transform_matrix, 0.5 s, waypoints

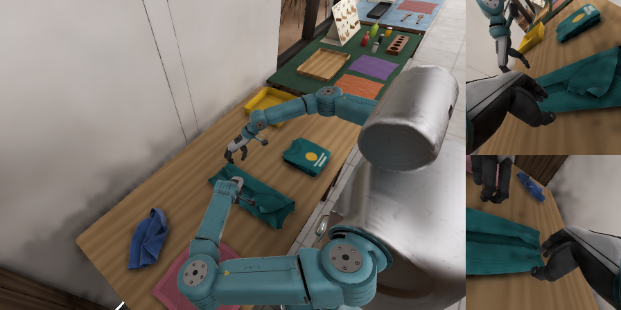R 594 -69 887, 0 0 -100, 61 79 0, 35, tips 16 22 124, 21 72 126, 4 72 126. L 469 84 888, 0 0 -100, -50 87 0, 34, tips 15 -23 124, 21 -71 125, 5 -71 125. Base. Camera 123 459 1719, 45 -48 -75, -78 -62 -7
right matrix: -0.792 0.610 -0.005 0.594 0.610 0.792 0.005 -0.069 0.007 0.001 -1.000 0.887; gripper: 0.035; thumb: 0.016 0.022 0.124; index: 0.021 0.072 0.126; middle: 0.004 0.072 0.126
left matrix: -0.869 -0.495 -0.003 0.469 -0.495 0.869 -0.001 0.084 0.004 0.001 -1.000 0.888; gripper: 0.034; thumb: 0.015 -0.023 0.124; index: 0.021 -0.071 0.125; middle: 0.005 -0.071 0.125
base: 0.000 0.000 0.000

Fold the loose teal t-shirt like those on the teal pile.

right matrix: -0.418 0.908 0.004 0.632 0.905 0.417 0.082 -0.062 0.072 0.038 -0.997 0.870; thumb: 0.015 0.022 0.125; index: 0.022 0.071 0.126
left matrix: -0.446 -0.895 0.001 0.606 -0.892 0.445 -0.082 0.069 0.073 -0.037 -0.997 0.868; thumb: 0.015 -0.022 0.124; index: 0.021 -0.072 0.125
